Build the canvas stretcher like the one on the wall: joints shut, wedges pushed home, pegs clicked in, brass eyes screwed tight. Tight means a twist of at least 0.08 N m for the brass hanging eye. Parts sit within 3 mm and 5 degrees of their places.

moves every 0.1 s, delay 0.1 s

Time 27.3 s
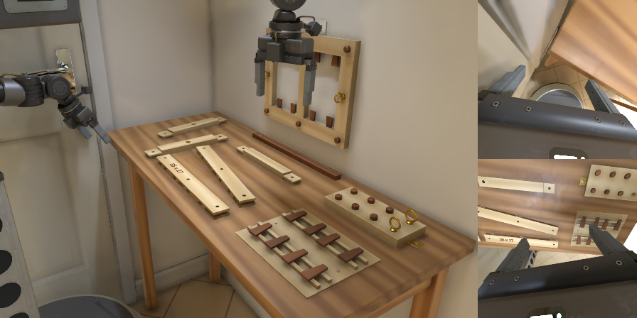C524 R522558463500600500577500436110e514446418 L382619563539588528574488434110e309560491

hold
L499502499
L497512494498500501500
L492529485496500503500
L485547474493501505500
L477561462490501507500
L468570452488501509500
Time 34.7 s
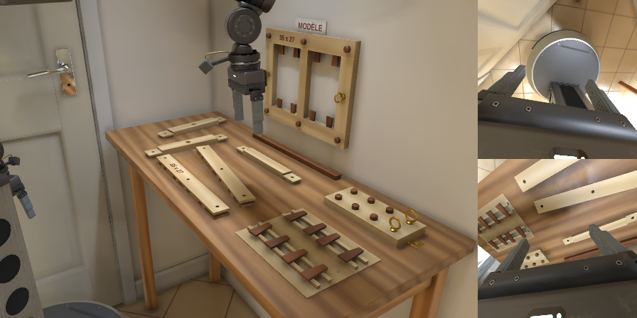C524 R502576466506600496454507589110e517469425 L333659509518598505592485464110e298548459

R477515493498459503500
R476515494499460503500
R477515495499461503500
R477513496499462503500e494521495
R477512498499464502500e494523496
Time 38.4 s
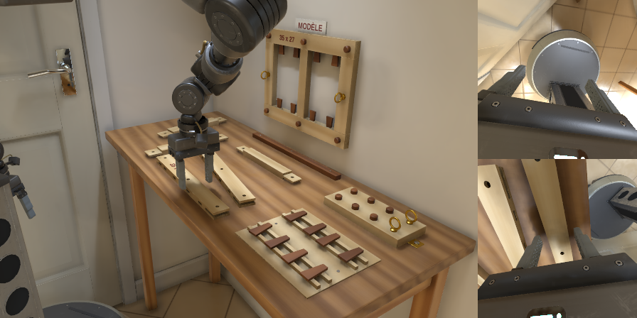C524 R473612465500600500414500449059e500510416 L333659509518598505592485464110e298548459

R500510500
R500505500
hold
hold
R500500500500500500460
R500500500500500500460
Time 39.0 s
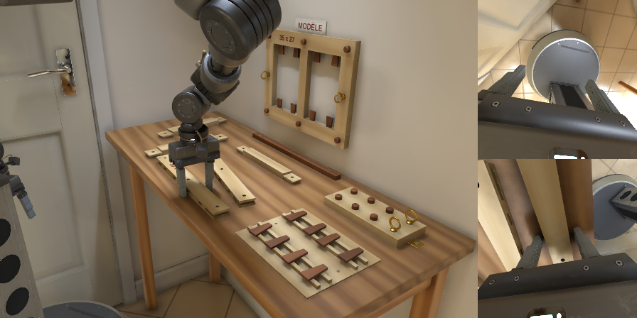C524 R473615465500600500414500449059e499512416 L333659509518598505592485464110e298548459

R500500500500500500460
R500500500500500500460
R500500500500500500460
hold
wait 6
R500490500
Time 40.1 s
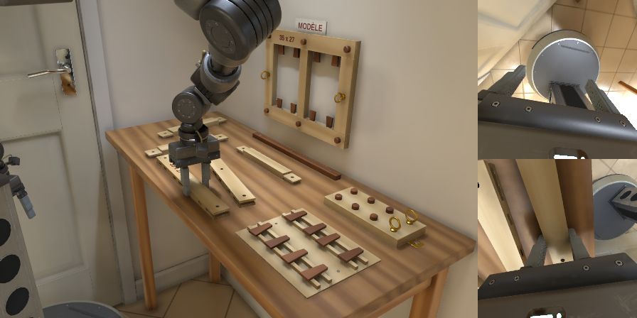C524 R473615465500600500414500449040e499512416 L333659509518598505592485464110e298548459

R499481500500502500500
R498476503500513500500
R495479505500526500500
R492485508500541500500
R490491509500551500500
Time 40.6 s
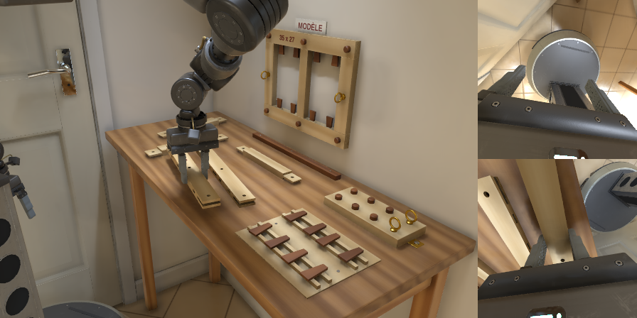C524 R471607466500600500403500477040e501509417 L333659509518598505592485464110e298548459

R489496509500557500500
R490497510500558500500
R490498510500558500500e489519504
R489499510500558500500
R488500510500558500500
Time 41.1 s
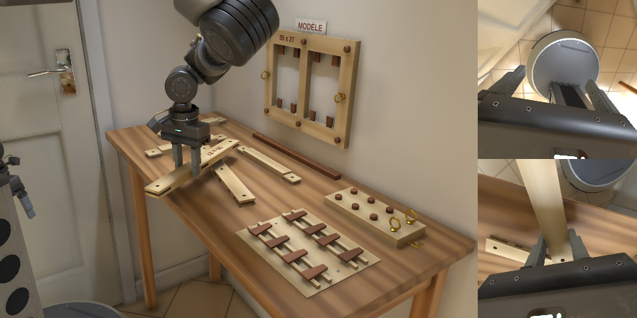C524 R466605471500600500425500566040e497517419 L333659509518598505592485464110e298548459

R489500510500558500500e494513511
R490501509500559500500e497510514
R490502509500558500500e502506517
R490503510500557500500e504505520
R490503510500557500500e502506519
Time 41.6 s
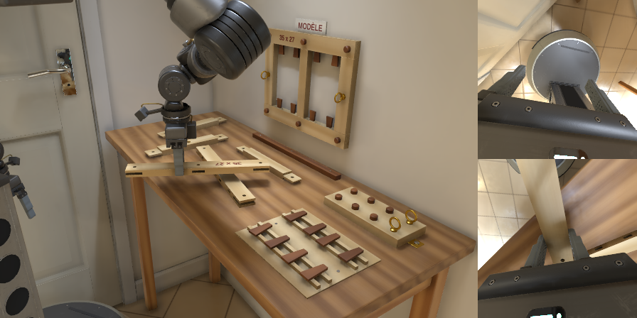C524 R461606475500600500510500599040e496522426 L333659509518598505592485464110e298548459

R489503509500557500500e502505519
R490504508500554500500e498507515
R491508508500546500500e494509510
R493512506500534500500
R496514503500520500500
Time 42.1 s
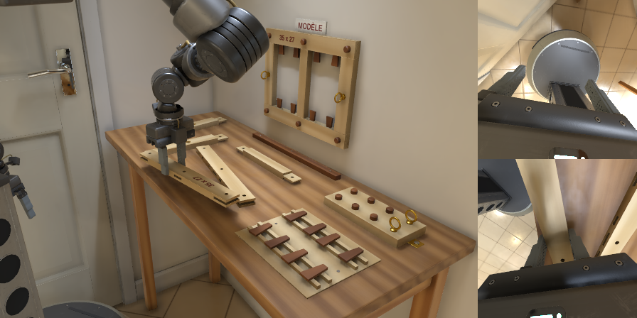C524 R457609479500600500579500561040e495525431 L333659508518598505592485464110e298548459

R498514501500510500500
R500510500
hold
R500500500
hold
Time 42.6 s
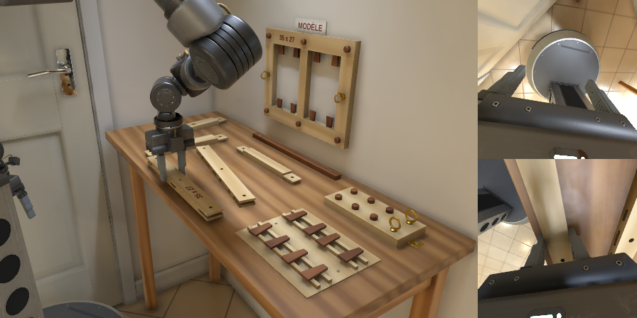C524 R456613480500600500584500554040e492527430 L333659509518598505592485464110e298548459

hold
R500502500
R500505500
R500506500
R500504500
hold
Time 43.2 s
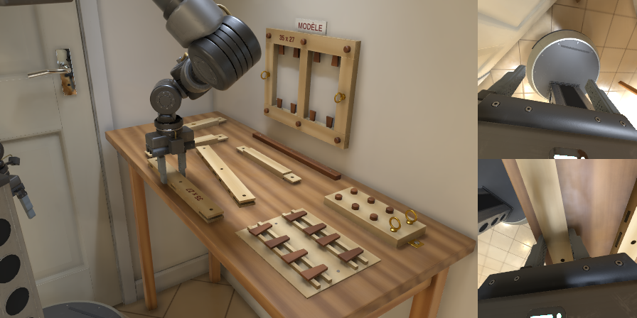C524 R457615480500600500584500554040e492528430 L333659509518598505592485464110e298548459

hold
R500500500
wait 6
R500500500500500500516
hold
hold
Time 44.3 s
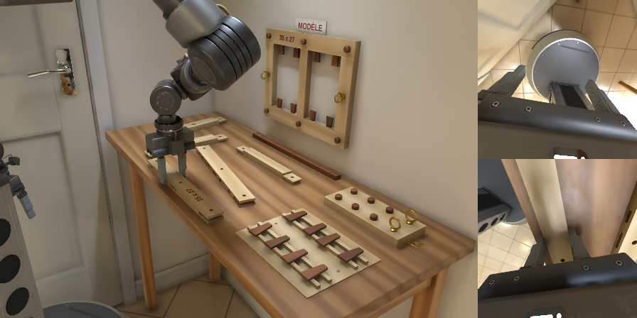C524 R457615479500600500584500554055e492527430 L333659509518598505592485464110e298548459

hold
R500496500
R499488500
R505480503500501500503
R518478510500504500500e518486515
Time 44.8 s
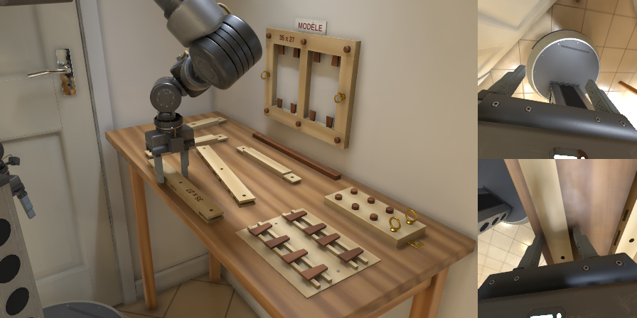C524 R457612480500600500585500553056e493526431 L333659508518598505592485464110e298548459

R534481519500507500500e524479520
R548490526499509500500e523478518
R553497528499510500500
R549502526500509500500
R537503521501507500500
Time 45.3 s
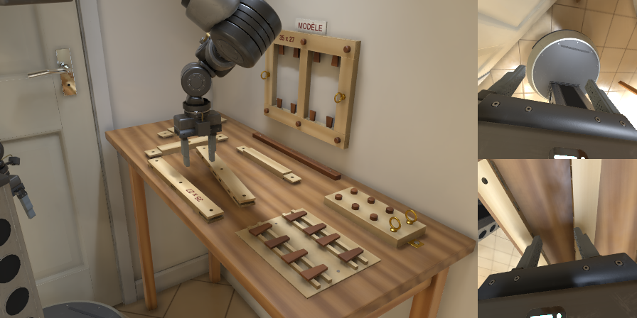C524 R477607491500600500591500541059e502518438 L333659509517598505592485464110e298548460

R526502515501505500500
R516501509500503500500
hold
hold
R500500500
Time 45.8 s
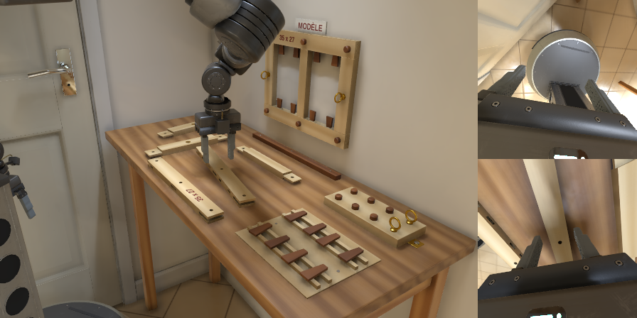C524 R485608495500600500593500537059e503517440 L333659508518598505592485464110e298548460

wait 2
R500504500
R500509500
R500514499500501499500
R500515499
R499514500
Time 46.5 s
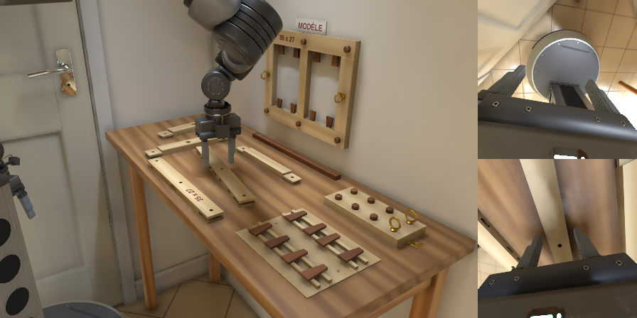C524 R485612495501600500593500536059e502519440 L333659509518598505592485464110e298548460

R500511500
R500507500
R500503500
hold
R499500500500500500460
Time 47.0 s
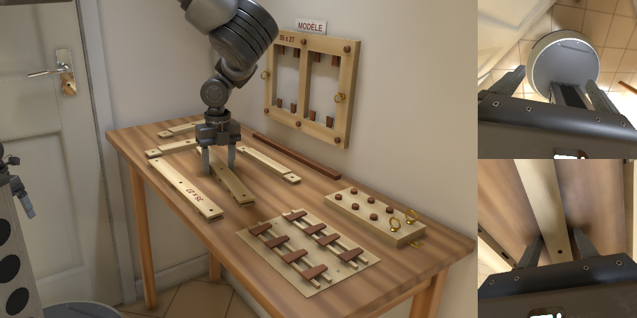C524 R485615495501600500593499536059e500521440 L333659509518598505592485464110e298548460

R499500500500500500460
R500500500500500500460
R500499500500500500460
hold
hold
R500500500
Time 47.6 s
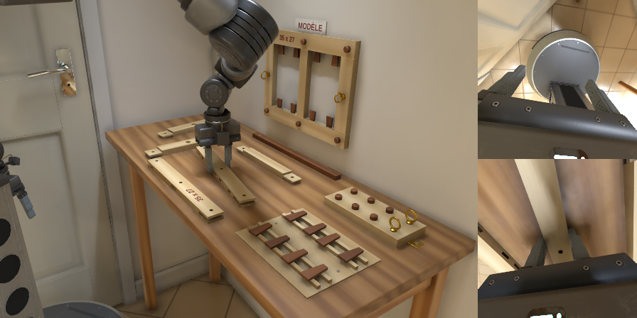C524 R485616495501600500593499536040e500521440 L333659509518598505592485464110e298548460

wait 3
R500490500
R502480501500499500500
R513474508500498500500
R527476515500496501500
R544482525500494500500
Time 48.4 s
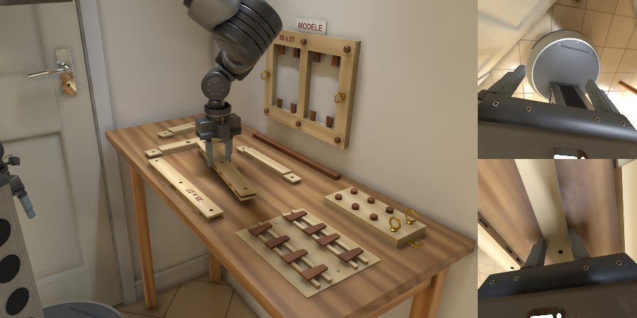C524 R488609496501600500593499538040e504517442 L333659508518598505592485464110e298548460

R555490530500493499500
R560496533501492497500
R559500533502492495500
R553501529503493494500
R544503524503495494500
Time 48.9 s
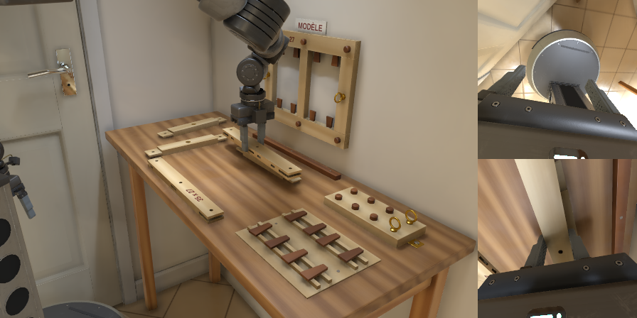C524 R514605510503600502587496549040e507514454 L333659509517598505592485464110e298548460

R530505516502497496500
R516508509501498497500
R506507503
hold
hold
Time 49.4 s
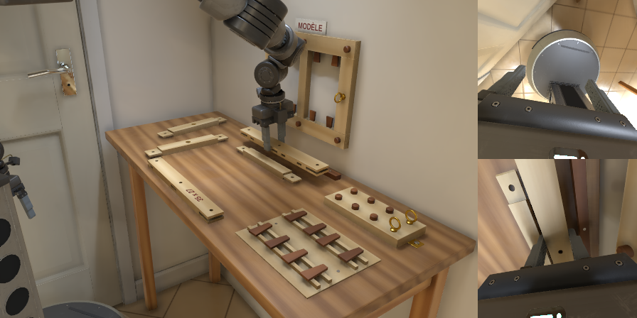C524 R525608516508600504585491552040e506514458 L333659509517598505592485464110e298548460

hold
hold
R502502502
R504504504501500500500
R504507504
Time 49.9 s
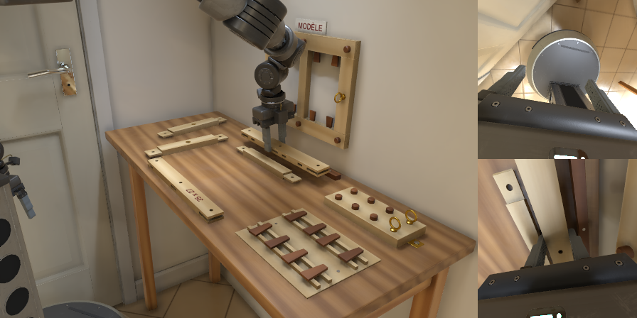C524 R525609517508600505585491552040e506515459 L333659509518598505592485464110e298548460

R502510501
R500512500
R499512499
R499509500
R500506500
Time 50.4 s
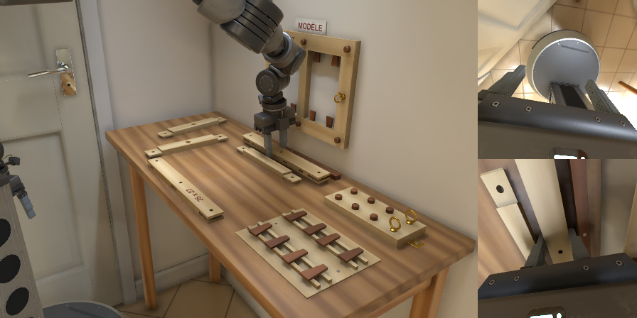C524 R526614517508600505585490552040e504517461 L333659509518598505592485464110e298548460

R500504501
R500502501500500500510
R499501500
hold
hold
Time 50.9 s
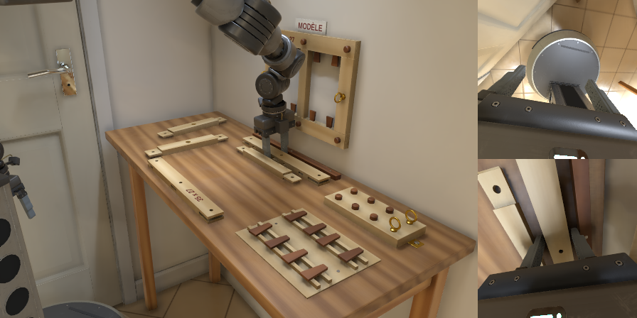C524 R526615517508600505585490552050e504517461 L333659509518598505592485464110e298548460

hold
R501497500502500496500
R501495501505500492500
R501494500507500489500
R501494500508500488500
R502495501508500488500
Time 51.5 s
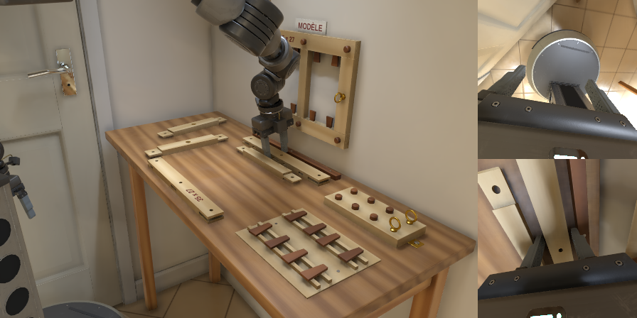C524 R526614517518598511583478551050e505517453 L333659509518598505592485464110e298548460

R503496503507500490500
R506498505
R508499506
R509500506
R507500504
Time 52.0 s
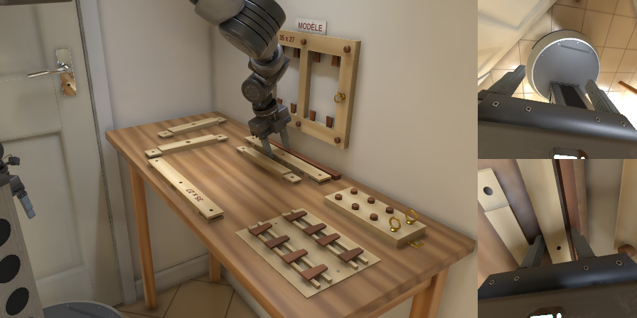C524 R529612519529594519580466549050e505517450 L333659508518598505592485464110e298548460

R505500503
R504500502
R502500502
R501500501500500499500
hold
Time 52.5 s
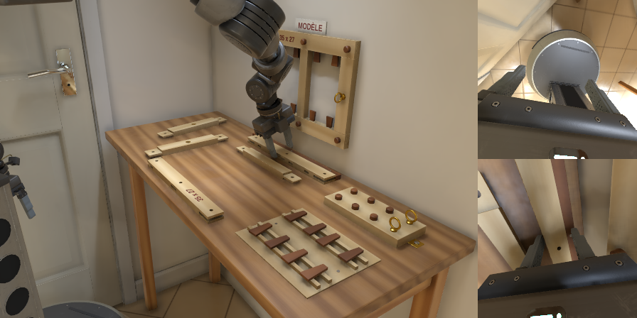C524 R531612520529594518580466549050e505517451 L333659508518598505592485464110e298548460

hold
hold
R502500501
R503500502
R503500503
R504500503
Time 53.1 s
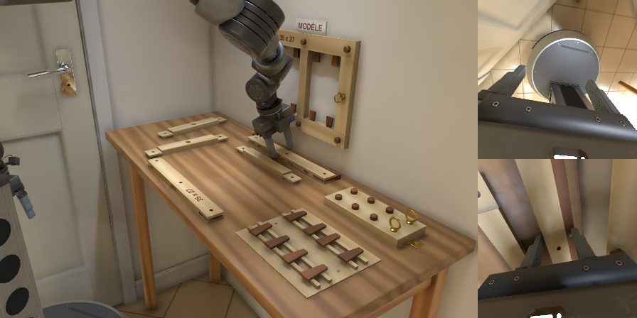C524 R531612520529594518580466550050e505517451 L333659508518598505592485464110e298548460

R500500500500500500500
hold
hold
hold
R501500501
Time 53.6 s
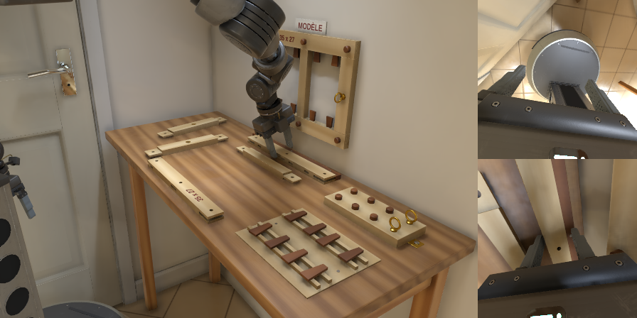C524 R531612520529594518580466550050e505517451 L333659509518598505592485464110e298548460

hold
R500499500501500499500
R498494499
R494488497501500501500
R489482496501499506500
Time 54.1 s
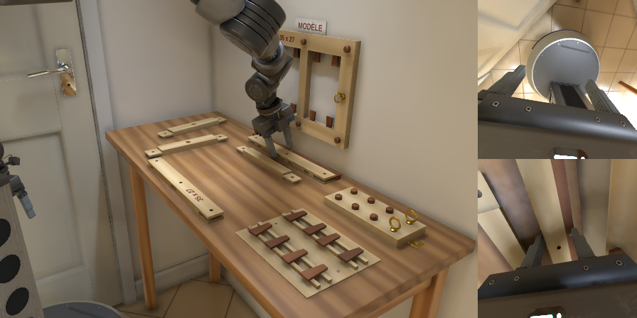C524 R530610520529594519580465550050e505516450 L333659509517598505592485464110e298548460

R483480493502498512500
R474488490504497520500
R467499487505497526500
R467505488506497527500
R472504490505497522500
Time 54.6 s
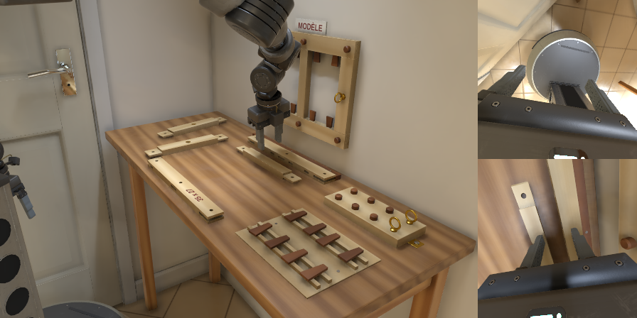C524 R518606515498597526585488551050e508511444 L333659508518598505592485464110e298548460

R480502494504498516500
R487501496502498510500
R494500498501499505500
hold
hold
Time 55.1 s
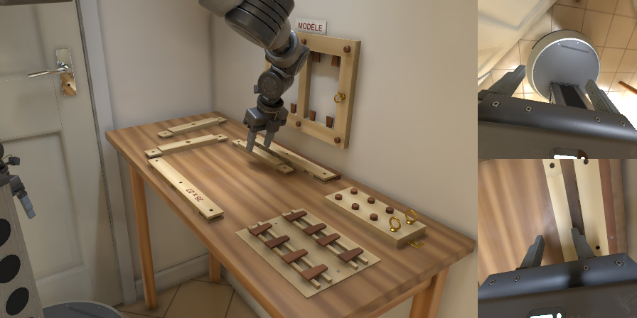C524 R512607513482594529585500553050e508511442 L333659509518598505592485464110e298548460

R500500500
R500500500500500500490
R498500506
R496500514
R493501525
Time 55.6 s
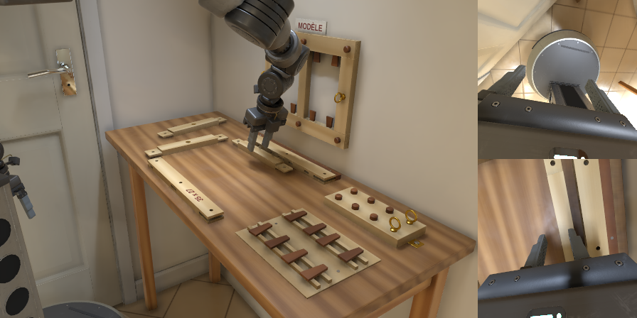C524 R511607515482594529585500553040e507512444 L333659508518598505592485464110e298548460

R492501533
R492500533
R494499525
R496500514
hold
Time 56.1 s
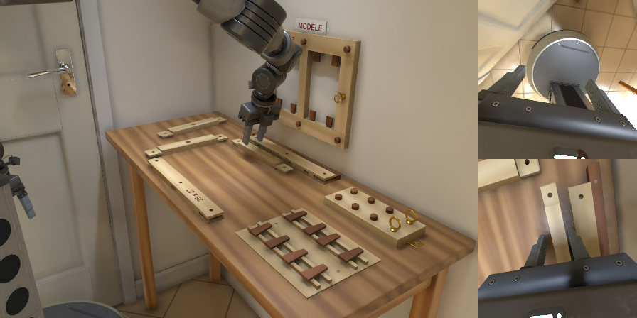C524 R508607528482594529585500553040e505516454 L333659509518598505592485464110e298548460

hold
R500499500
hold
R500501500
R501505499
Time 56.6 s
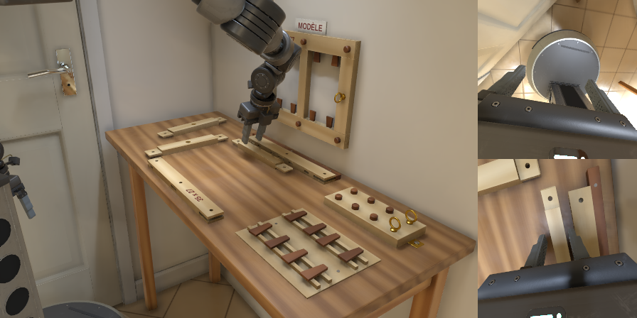C524 R508607528482594529585500553040e505516455 L333659509518598505592485464110e298548460

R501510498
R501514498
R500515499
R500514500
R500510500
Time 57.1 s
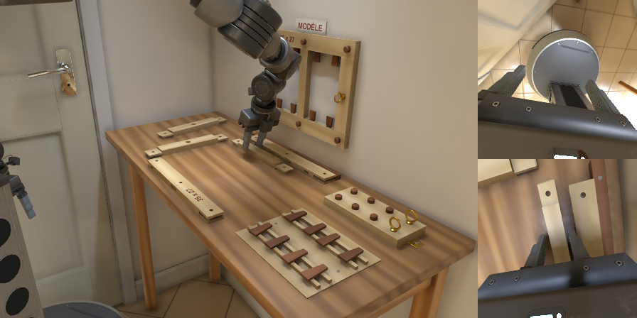C524 R509613528482594529585500553040e503519457 L333659509518598505592485464110e298548460

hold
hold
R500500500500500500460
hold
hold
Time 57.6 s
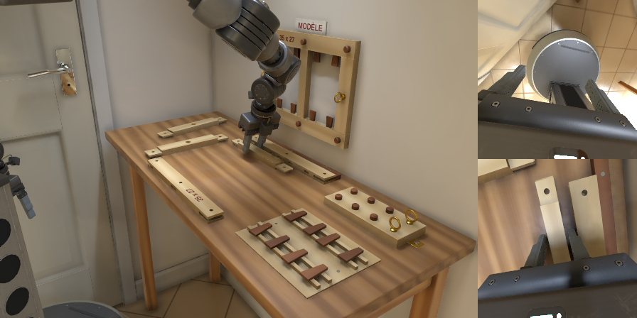C524 R509615528482594529585500553030e503519457 L333659508518598505592485464110e298548460

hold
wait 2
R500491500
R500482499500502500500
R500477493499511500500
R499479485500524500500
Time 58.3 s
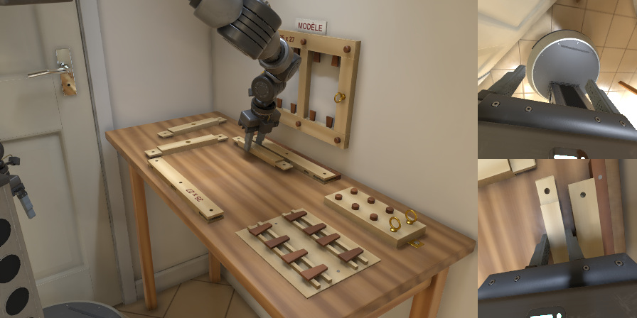C524 R509610528483594529586500552029e504517453 L333659509517598505592485464110e298548460

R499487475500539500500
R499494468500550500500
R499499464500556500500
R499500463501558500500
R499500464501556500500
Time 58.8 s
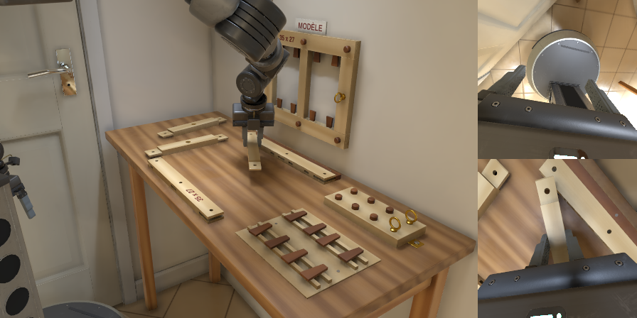C524 R508606514506594533598500482029e501517431 L333659508518598505592485464110e298548460

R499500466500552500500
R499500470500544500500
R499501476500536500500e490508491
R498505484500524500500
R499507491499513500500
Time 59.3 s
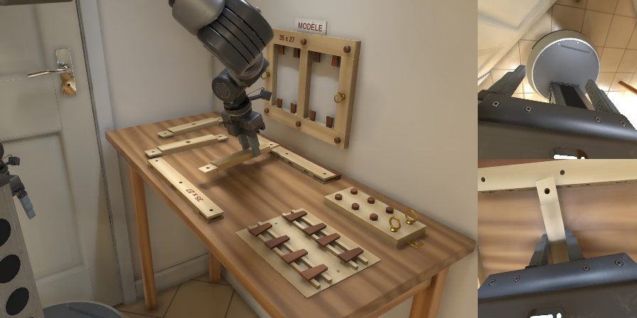C524 R508606500528594521560500420029e496520423 L333659508518598505592485464110e298548460

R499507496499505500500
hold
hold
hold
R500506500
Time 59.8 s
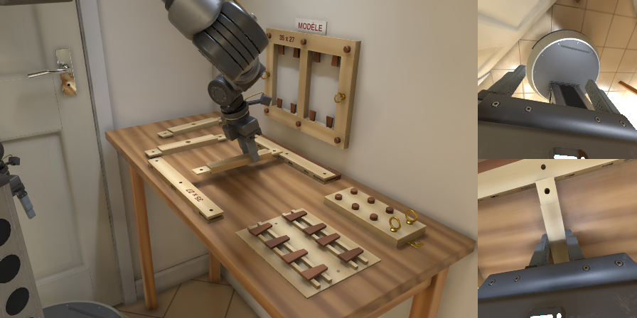C524 R508608498529594518553499415029e495522424 L333659509518598505592485464110e298548460

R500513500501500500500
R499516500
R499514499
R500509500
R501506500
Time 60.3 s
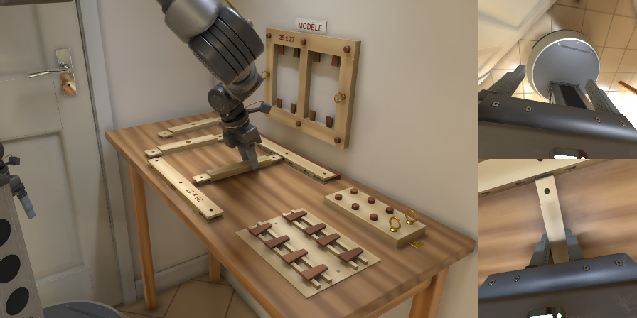C524 R508614498529594519553500415029e493524424 L333659508518598505592485464110e298548460

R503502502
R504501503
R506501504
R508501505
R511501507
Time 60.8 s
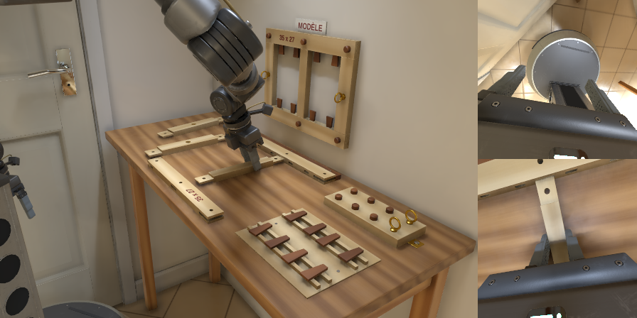C524 R510615500529594519553500415029e493524425 L333659508518598505592485464110e298548460

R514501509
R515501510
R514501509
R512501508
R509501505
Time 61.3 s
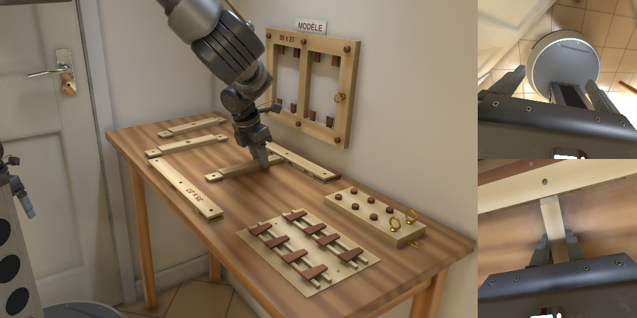C524 R516615504529594518553500415029e494525430 L333659509518598505592485464110e298548460

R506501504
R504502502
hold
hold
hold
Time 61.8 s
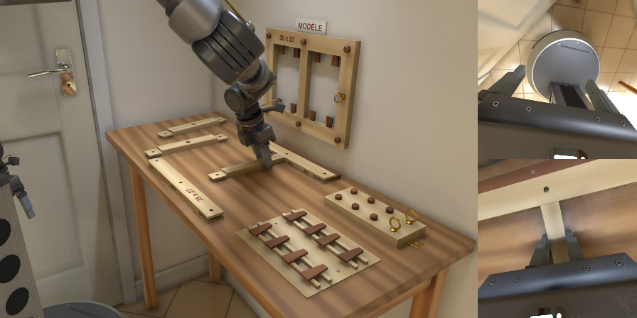C524 R517615504529594518553500415029e494525431 L332659508518598505592485464110e298548460

R501501501500500500514
R500500500500500500517
hold
hold
hold
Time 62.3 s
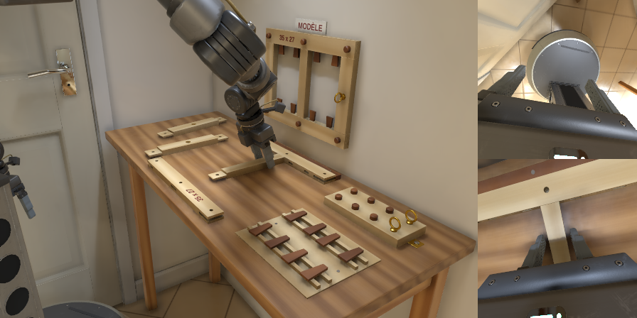C524 R517615504529594518553500415046e494525430 L333659509517598505592485464110e298548460

R499497500
R500489500
R500480501500498500513
R495478505500484500500
R489481509500468500500
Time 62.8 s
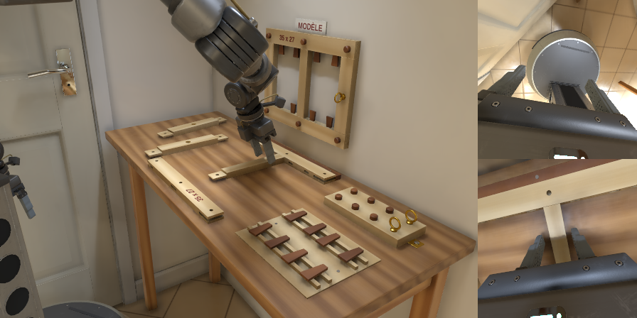C524 R517609505528594520559500419059e496522429 L333659509517598505592485464110e298548460

R483488513500452500500
R481492515500444500500
R479496516500440500500
R479496515500439500500
R478497513500438500500
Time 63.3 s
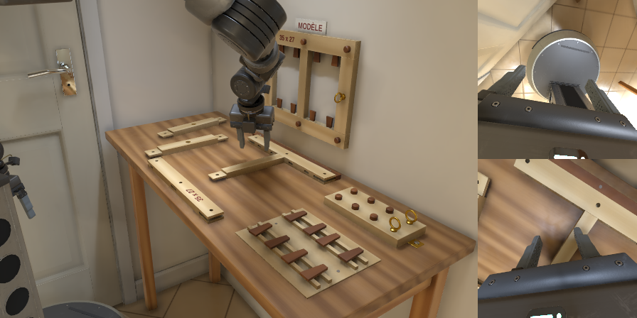C524 R508605512502594534600500495059e504513431 L333659508518598505592485464110e298548460

R478497512500438501500
R478497511500439501500
R479497511500439500500
R480499509500439500500
R480499509500439500500
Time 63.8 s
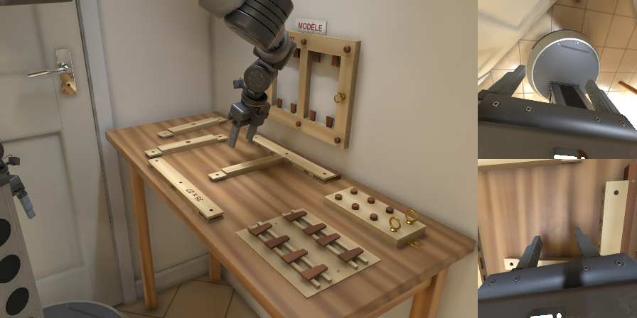C524 R498604517472594520557500582059e508512449 L333659508517598505592485464110e298548460

R481499509500438500500
R482499509500438500500e497492565
R483500508500439500500e497483567
R485500508500439499500e496475568
R486500508500438499500e491473568
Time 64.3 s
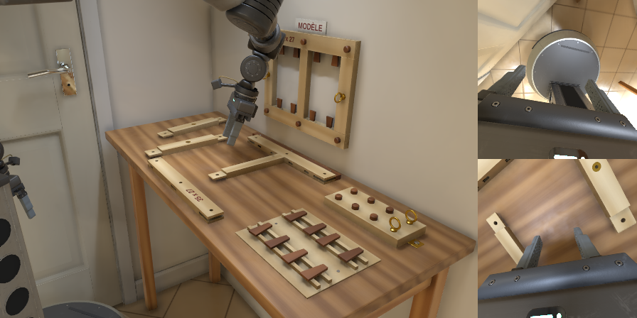C524 R489604521468594487460499592059e506507479 L333659509517598505592485464110e298548460

R488500508500439499500e486474565
R489500508500439500500e481480558
R489500509500439499500
R489500510500439499500
R489501512500438499500
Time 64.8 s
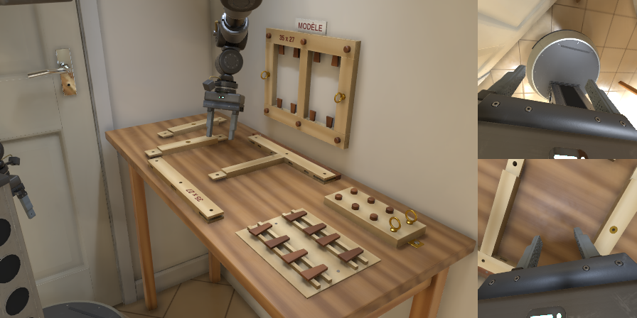C524 R484604526495594467401500514059e498499505 L333659509518598505592485464110e298548460

R489501513499439500500
R488502515500439500500
R488502516500440500500
R487503517500439500500
R486503517500439500500
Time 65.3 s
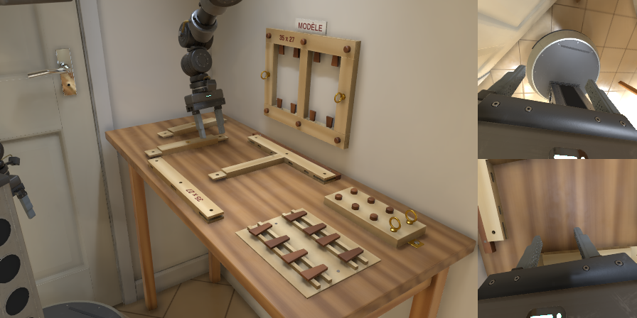C524 R478605533526594478435500424059e489496517 L333659509518598505592485464110e298548460

R485503517500439500500
R485503517500440500500e499500501
R485504517500443500500e504501496
R486504515500450500500
R488503512500459500500
